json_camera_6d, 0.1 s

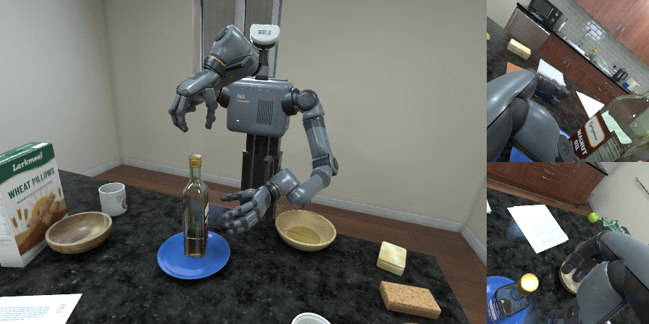R -119 -95 648, -5 94 35, -85 15 -51, 50, tips 17 14 124, 27 80 124, 6 80 124, -13 40 66. L -47 127 700, -97 22 -5, -13 -35 93, 96, tips 16 11 122, 29 -105 124, 6 -105 125, -18 -105 121. Camera 1422, 6 -93 -36
{"right": {"position": [-0.119, -0.095, 0.648], "rotation": [0.531, 0.321, -0.784, -0.846, 0.149, -0.512], "gripper": 0.050, "thumb": [0.017, 0.014, 0.124], "index": [0.027, 0.080, 0.124], "middle": [0.006, 0.080, 0.124], "ring": [-0.013, 0.040, 0.066]}, "left": {"position": [-0.047, 0.127, 0.700], "rotation": [-0.186, -0.908, -0.375, -0.131, -0.355, 0.926], "gripper": 0.096, "thumb": [0.016, 0.011, 0.122], "index": [0.029, -0.105, 0.124], "middle": [0.006, -0.105, 0.125], "ring": [-0.018, -0.105, 0.121]}}

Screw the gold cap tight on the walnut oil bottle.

{"right": {"position": [-0.120, -0.095, 0.648], "rotation": [0.531, 0.321, -0.784, -0.846, 0.150, -0.512], "gripper": 0.050, "thumb": [0.017, 0.014, 0.124], "index": [0.027, 0.081, 0.124], "middle": [0.006, 0.080, 0.124], "ring": [-0.013, 0.041, 0.066]}, "left": {"position": [-0.023, 0.121, 0.701], "rotation": [-0.184, -0.909, -0.374, -0.128, -0.355, 0.926], "gripper": 0.096, "thumb": [0.016, 0.011, 0.122], "index": [0.029, -0.105, 0.124], "middle": [0.006, -0.106, 0.125], "ring": [-0.018, -0.105, 0.121]}}
